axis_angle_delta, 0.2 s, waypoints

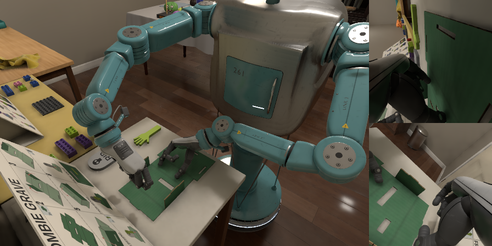R 612 -68 837, 0 -1 -100, 1 100 -1, 29, tips 16 17 107, 16 77 108, 6 44 74. L 483 -69 771, 75 -2 -66, 1 100 -2, 40, tips 9 -9 124, 12 -86 125, 6 -44 73. Base. Camera 805 279 1337, -59 -52 -62, -66 76 -1

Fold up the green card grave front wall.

right position: 0.3 -0.2 -0.7; rotation: -0.32 0.14 -0.94 4.3; thumb: 0.0 0.0 0.0; index: -0.1 0.1 0.0; middle: 0.0 0.0 0.0
left position: 0.0 0.4 -1.5; rotation: 0.73 0.68 0.02 2.1; gripper: 4.3; thumb: 0.6 0.1 0.0; index: 0.3 0.0 0.1; middle: 0.0 0.0 -0.1
base: 0.0 0.0 0.0
